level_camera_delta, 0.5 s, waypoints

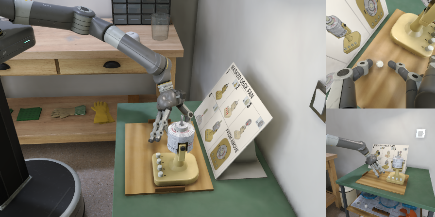R 91 743 976, 34 81 -48, -81 0 -58, 40, tips 0 -33 176, 30 125 157, 0 30 178, -30 121 160. Camera 797, 2 55 84, 100 -3 0

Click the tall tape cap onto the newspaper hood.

R500513500500500500487t500507500i500500500m500493500r500503497
